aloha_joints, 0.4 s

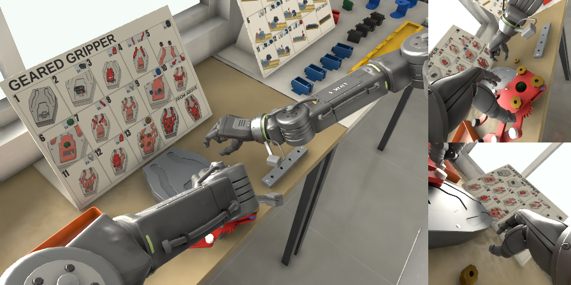R joints 81 62 -107 118 -1 -36 86, 552 -182 48, 45 13 -89, 81 35 46, 16, tips 12 20 105, 12 59 106, 5 36 62, -8 33 56, -18 33 50. L joints 110 23 -118 122 52 -47 76, 441 -34 93, 5 0 -100, -74 68 -4, 73, tips 13 2 105, 20 -85 106, 5 -82 106, -8 -34 56, -18 -33 50. Torso joints 605. Base. Camera 199 316 701, 40 -56 -72, -80 -59 1
[1.918, 0.399, -2.058, 2.123, 0.908, -0.818, 1.324, 0.90, 0.013, 0.002, 0.105, 0.020, -0.085, 0.106, 0.005, -0.082, 0.106, -0.008, -0.034, 0.056, -0.018, -0.033, 0.050, 1.408, 1.081, -1.871, 2.055, -0.015, -0.635, 1.509, 0.19, 0.012, 0.020, 0.105, 0.012, 0.059, 0.106, 0.005, 0.036, 0.062, -0.008, 0.033, 0.056, -0.018, 0.033, 0.050, 0.605, 0.000, 0.000, 0.000]

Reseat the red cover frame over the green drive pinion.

[1.899, 0.396, -2.061, 2.118, 0.890, -0.816, 1.331, 0.75, 0.013, -0.007, 0.106, 0.020, -0.081, 0.107, 0.005, -0.078, 0.106, -0.008, -0.034, 0.053, -0.018, -0.033, 0.048, 1.408, 1.081, -1.871, 2.054, -0.014, -0.636, 1.509, 0.19, 0.013, 0.020, 0.105, 0.013, 0.059, 0.106, 0.005, 0.037, 0.062, -0.008, 0.034, 0.055, -0.018, 0.033, 0.049, 0.605, 0.000, 0.000, 0.000]
